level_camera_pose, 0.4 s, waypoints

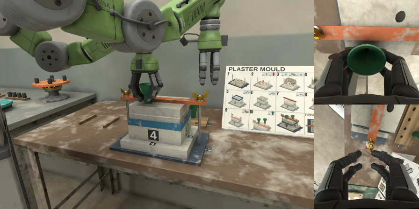R 161 112 625, 0 100 0, 16 0 99, 22, tips 19 -19 147, 18 19 147, -18 19 146, -18 -19 147. L -46 173 660, -1 100 -1, 93 1 -37, 26, tips 19 21 146, 18 -21 146, -18 -13 144, -18 12 144. Base. Camera 371, -1 29 96, 100 4 0
R540528406500600500516500599022t500500500i500500500m500500500r500500500 L489543415499600499593501463026t500500500i500500500m500500500r500500500 B500500500

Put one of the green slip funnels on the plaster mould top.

L489543415499600499593501463031t500503500i500497500m500497500r500503500
